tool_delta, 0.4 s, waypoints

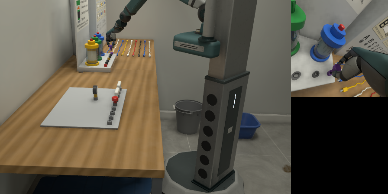R -225 426 2027, -1 100 1, -79 -1 62, 11, tips 17 30 124, 16 67 125, 7 45 63. Base. Camera 518, 1 37 93, 100 -3 0

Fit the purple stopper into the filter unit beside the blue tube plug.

R497500502494499500489t501517494i502484495m500500500
